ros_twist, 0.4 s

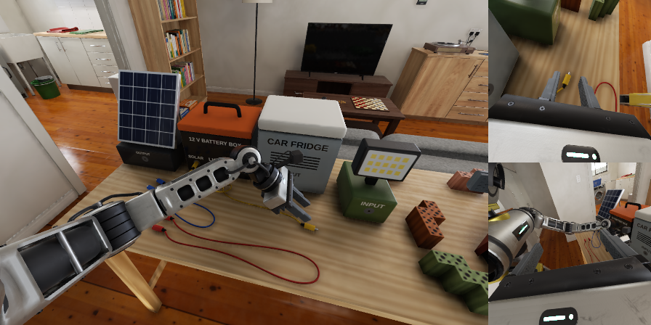R 263 -170 354, 10 99 -7, 99 -10 -5, 110. L 478 -46 76, 4 -74 -67, -100 -5 0, 36. Base. Camera 123 22 491, 76 20 -62, 25 -97 0

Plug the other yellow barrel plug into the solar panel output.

right_twist: {linear: {x: 0.000, y: 0.000, z: 0.000}, angular: {x: 0.00, y: 0.00, z: 0.00}}
right_gripper: {position: 0.110}
left_twist: {linear: {x: 0.004, y: -0.023, z: -0.042}, angular: {x: 0.00, y: 0.00, z: 0.00}}
left_gripper: {position: 0.036}
cmd_vel: {linear: {x: 0.000, y: 0.000}, angular: {z: 0.000}}
